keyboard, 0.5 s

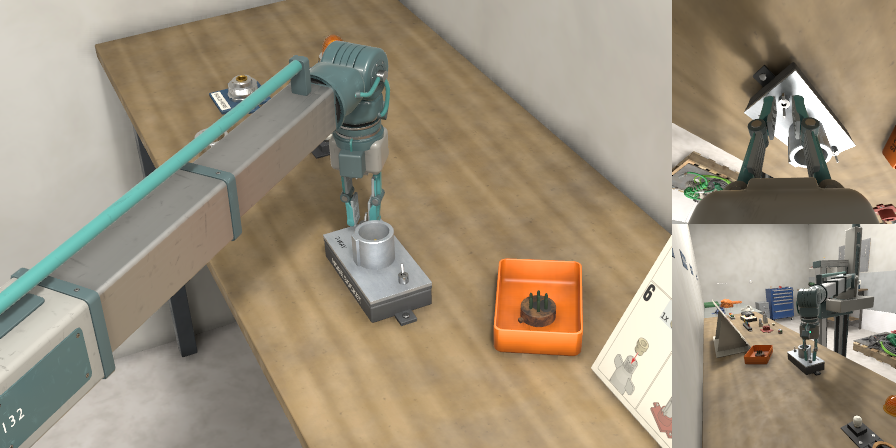R -26 904 1305, 0 100 0, 96 0 -28, 18. Base. Camera 971, -4 57 82, 100 7 0

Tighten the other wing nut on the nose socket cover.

> r13 q45 z2
